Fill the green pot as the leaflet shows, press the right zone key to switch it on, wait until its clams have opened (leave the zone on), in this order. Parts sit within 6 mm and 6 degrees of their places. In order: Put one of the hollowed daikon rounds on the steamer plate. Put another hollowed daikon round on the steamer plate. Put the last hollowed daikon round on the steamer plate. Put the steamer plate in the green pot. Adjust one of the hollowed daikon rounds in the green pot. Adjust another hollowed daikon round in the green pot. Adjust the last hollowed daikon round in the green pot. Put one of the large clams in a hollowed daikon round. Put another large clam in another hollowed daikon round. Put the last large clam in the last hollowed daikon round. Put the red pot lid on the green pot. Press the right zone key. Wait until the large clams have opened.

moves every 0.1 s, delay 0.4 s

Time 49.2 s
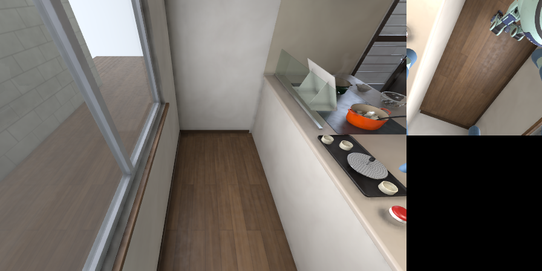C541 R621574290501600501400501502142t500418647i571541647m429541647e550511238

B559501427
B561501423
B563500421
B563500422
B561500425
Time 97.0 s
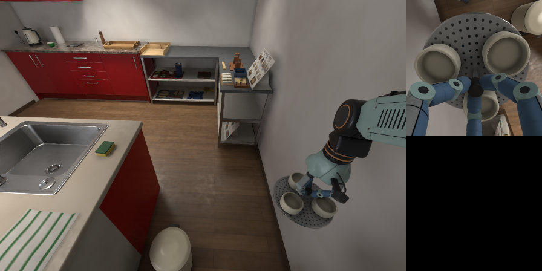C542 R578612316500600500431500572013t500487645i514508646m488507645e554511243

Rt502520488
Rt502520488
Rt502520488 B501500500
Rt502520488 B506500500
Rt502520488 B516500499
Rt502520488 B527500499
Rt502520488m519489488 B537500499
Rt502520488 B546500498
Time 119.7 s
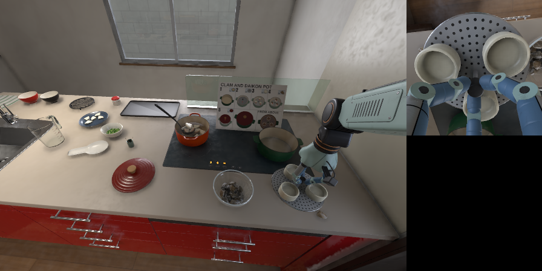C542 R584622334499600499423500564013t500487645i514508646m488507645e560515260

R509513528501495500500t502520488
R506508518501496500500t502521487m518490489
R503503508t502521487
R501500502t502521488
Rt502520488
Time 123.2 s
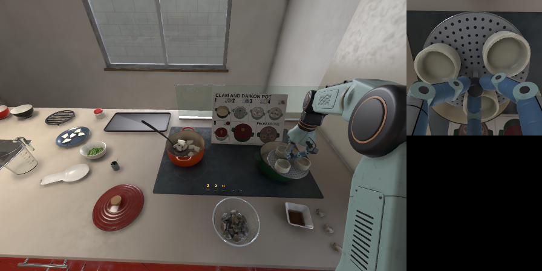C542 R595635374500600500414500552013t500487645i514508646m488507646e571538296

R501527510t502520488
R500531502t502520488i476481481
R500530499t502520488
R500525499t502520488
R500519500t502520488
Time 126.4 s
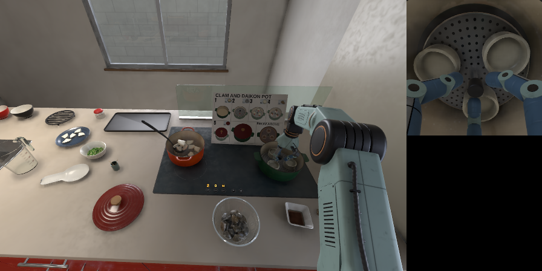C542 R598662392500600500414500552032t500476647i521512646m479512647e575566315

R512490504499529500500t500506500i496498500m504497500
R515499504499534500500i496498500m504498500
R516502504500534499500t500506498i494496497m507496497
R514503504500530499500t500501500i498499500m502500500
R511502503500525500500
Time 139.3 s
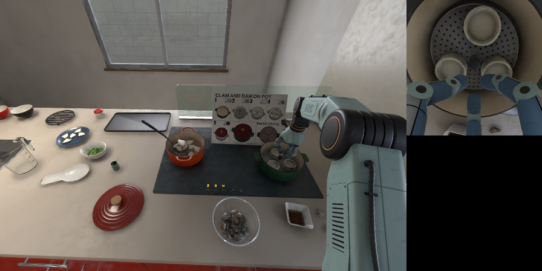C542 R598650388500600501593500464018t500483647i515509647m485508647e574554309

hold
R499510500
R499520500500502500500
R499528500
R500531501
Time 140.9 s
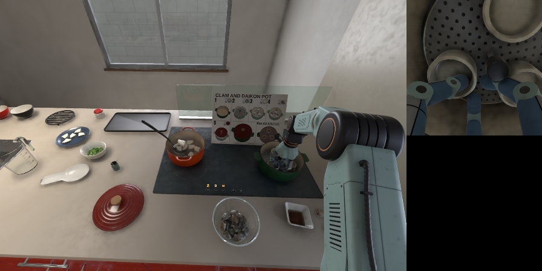C542 R595666382500600500596500474018t500483647i515508647m485508647e574558311

Rt500503498i496497497m504498497
Rt500506496i492495495m507495495
Rt500510495i489493493m509493493
Rt500510495
Rt500508496i494494496m507494495
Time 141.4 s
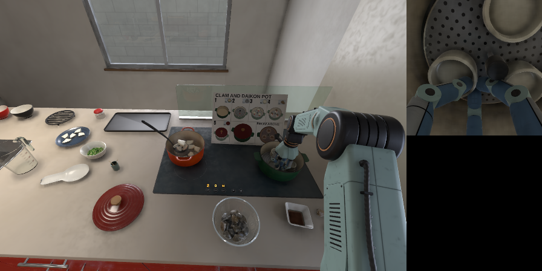C542 R595666382500600500596500474004t500489648i509505648m492505648e574558311

Rt500507497i496495497m505495496
hold
R499498500500502500500
R498496500500504500500
R498497501500506500500
R497498501500508500500
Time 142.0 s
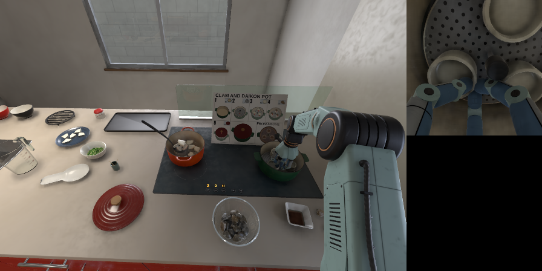C542 R595666382500600500596500474001t500490647i506505646m493505646e574558311

R497500501500509500500t500508496i497494497m504494497
R497501501500508500500
R498502501500505500500
R499503500t500506497i498496498m503496498
R500503500t500502499i499499499m501498499
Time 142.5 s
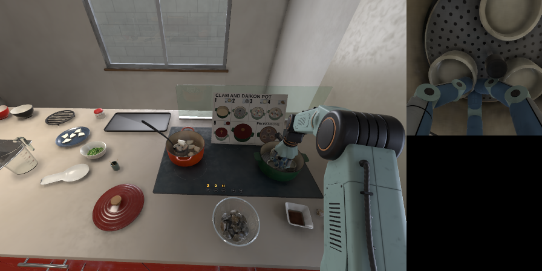C542 R594665382500600500594500465001t500489647i506505646m493505646e573557311

Rt500499500i501501500m499501500
Rt500497500i503501500m497502500
Rt500495500i505502500m496502500
Rt500493499i508504500m493503500
Rt500496499i506503500
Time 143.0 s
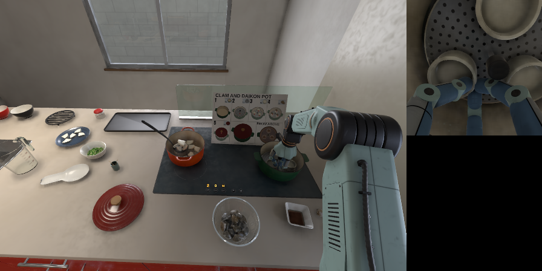C542 R593666383500600500591500458002t500489647i507505646m493505646e573558312

Rt500499500
hold
hold
R500491500
R500480499
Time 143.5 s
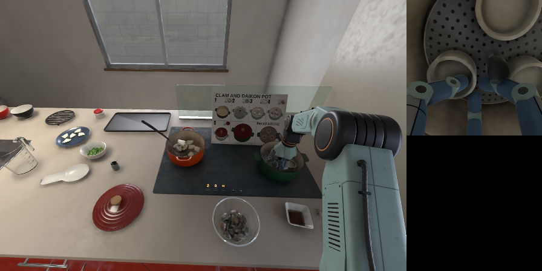C542 R593666383500600500591500458016t500482646i513508646m487508646e573558312

R501470498500498500500
R503465496500495500500t500494500i505503501m495503501
R508468489500487500500t500488500i511506501m490506501
R512477480499477500500m490505500
R517488472499468501500
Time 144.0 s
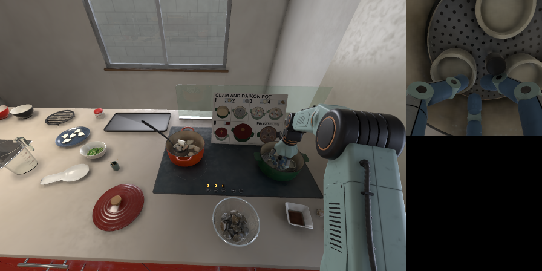C542 R593662382500600500591500458018t500483647i515509646m485509646e572555310

R520496467500463501500
R521500465500460500500m499501500
R521500465499460500500
R521501466499460500500
R522503465500459500500
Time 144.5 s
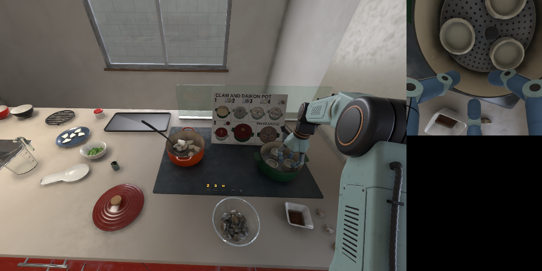C542 R598648374500600500600500490040t500472647i525514647m476514647e574545302

R521507465500459500500
R521513465499459500500
R520519467499460500500
R519524469499463500500
R516525474500469500500
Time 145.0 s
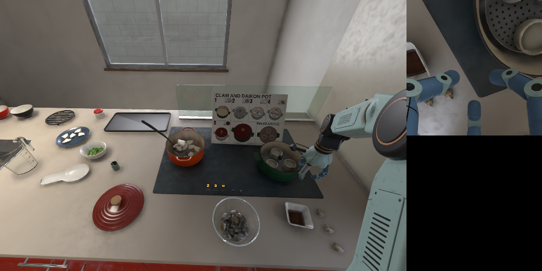C542 R609649357500600500584500554042t500471647i526515647m475515647e578536292

R513523478500475500500
R509517485500483500500
R505512491500489500500
R502506496
hold
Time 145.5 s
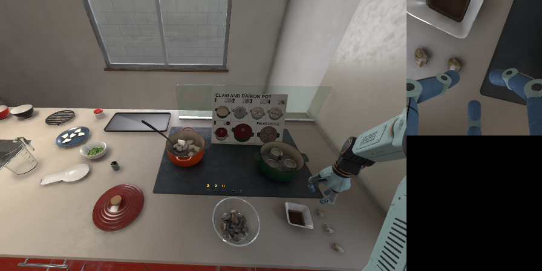C542 R621660338500600500522500598042t500471647i526515647m475515647e585536288

hold
R500505497500495500500
R500512493500491500500
R500521491500490500500
R500526492500491500500
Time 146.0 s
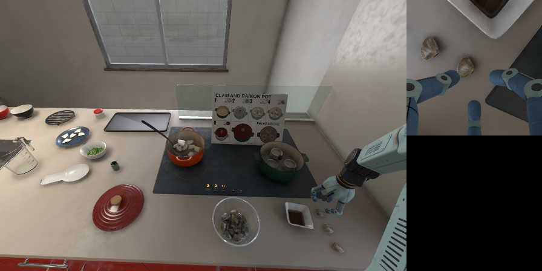C542 R624665334500600500504500600042t500471647i526515647m475515647e588538288

R499524495499494500500
R499517498
R500508500
R500503500
hold
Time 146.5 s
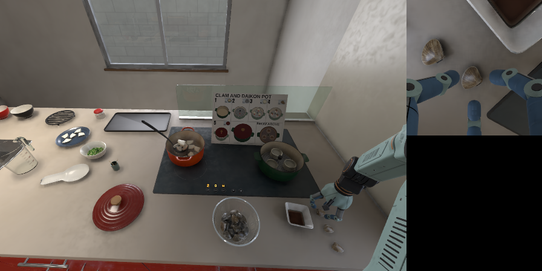C542 R624673330500600500490500599042t500471647i526515647m475515647e591541291

hold
R501500500500496500500
R502500500500493500500t500507500i494497500m505497500
Rt500513500i489494500m510494500
Rt500513500i489494500m510494500
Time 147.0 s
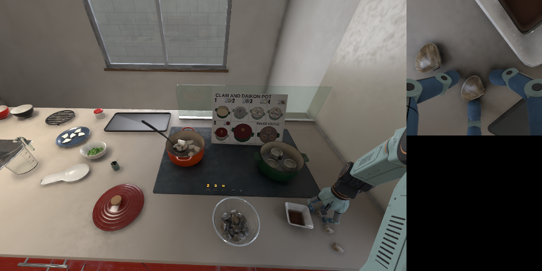C542 R624678330500600500488500599042t500471647i526515647m475514646e592544293

Rt500506500i489494500m510494500
Ri497498500m502499500
Rt500504498i495497497m504498498
Rt500508496i494496495m505497496
R501501500
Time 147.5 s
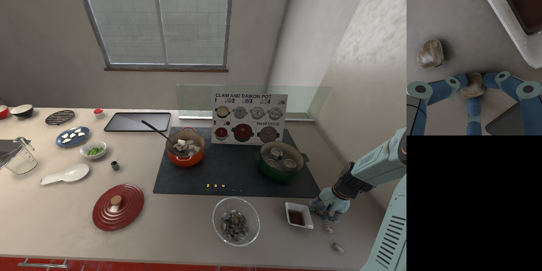C542 R624678330500600500482500598023t500482647i518510647m483510647e592544292

Rt500505498i497497498m502497498
Ri498497499
hold
R500498500i498496499
R500490500
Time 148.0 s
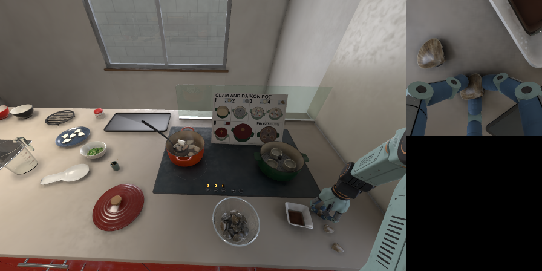C542 R624678330500600500482500598019t500483647i515510646m485509646e592544292

R499480502
R497470508500499500500
R494463516
R491461527
R488463537
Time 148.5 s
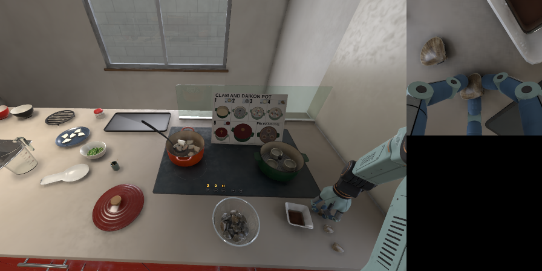C542 R624675330500600500482500598019t500483647i516509646m485509646e592543292

R485468544500499500500
R483475547t500506497i497496498m502496499
R482485551t500507497i496496498
R482493553500499500500i497496498
R481498556i497497498m503496498
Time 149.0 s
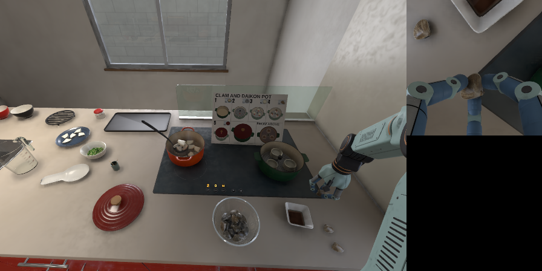C542 R619655344500600500481500598019t500482647i516509646m485509646e584536289

R481500555501499500500m504496498
R481501554i496496499
R481501554501499500500
R482501552
R484501548
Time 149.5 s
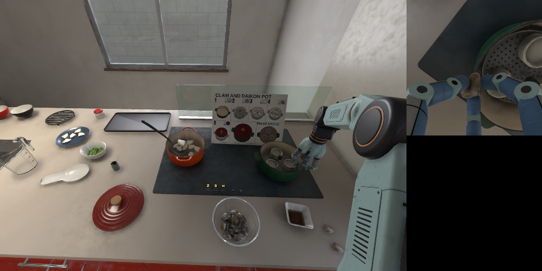C542 R609649372500600499479501598017t500484646i515508646m484508646e579545300

R488500537501499500500
R492500525
R497499513
hold
hold
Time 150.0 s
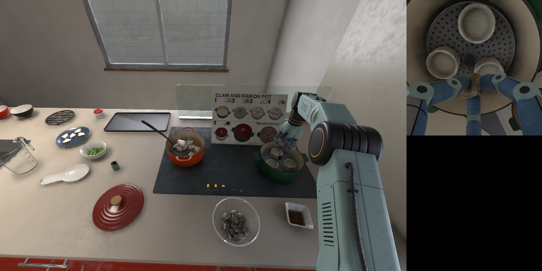C542 R599649399500600499478501598017t500484646i515508647m485508646e576568316

hold
R501508501
R501518502
R501525502
R500527501
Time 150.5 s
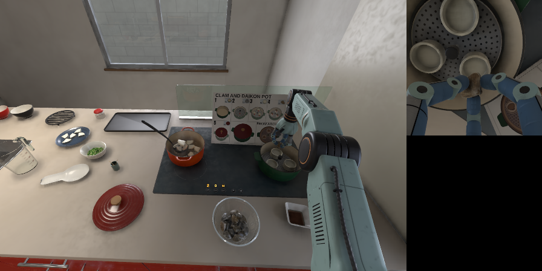C542 R598649404500600500477500597017t500484646i515508647m485508646e575579320

R500522500
R500515500
R500507500
R500503500t500505498i497497498m503497498
R500500502t500502499i499499499m501499499
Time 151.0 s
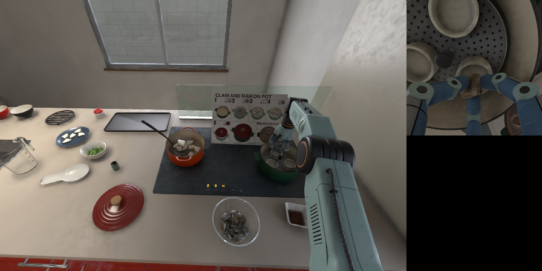C542 R598660404500600500477500597017t500484646i515508647m485508646e576583321

R500500504t500499500i501501500m499501500
R500498505t500497500i503502500m497502500
R500495505t500495500i505502500m495502500
R500490503t500494500i505503500m495503500
R500485501m497502501
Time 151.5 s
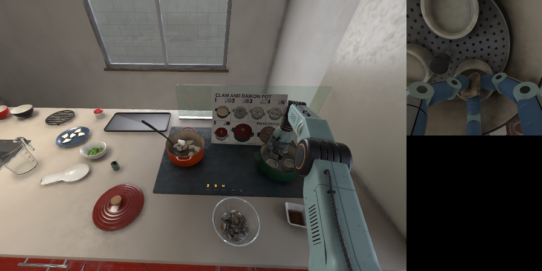C542 R598663405500600500477500597018t500484646i515509647m484508646e576586322

R500478500
R500474500
R500477500
R500483500
R500491500
